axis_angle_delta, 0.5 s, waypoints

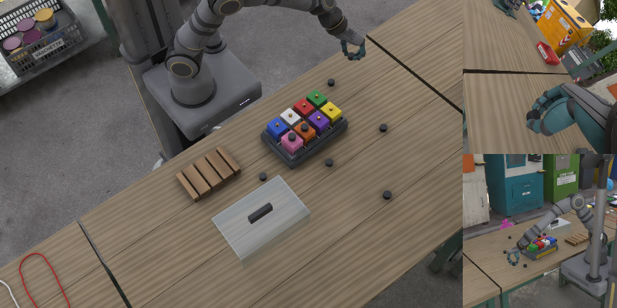R 295 446 68, 0 0 -100, 88 48 0, 16, tips 13 23 104, 20 52 105, 5 52 105. Base. Camera 1025 -375 1285, -47 23 -85, 57 81 -10

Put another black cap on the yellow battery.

position: 6.2 -9.4 6.2; rotation: -0.07 0.00 -1.00 4.2; gripper: 0.1; thumb: 0.1 0.9 -0.2; index: -0.1 -0.4 -0.1; middle: 0.0 -0.5 -0.2
base: 0.0 0.0 0.0
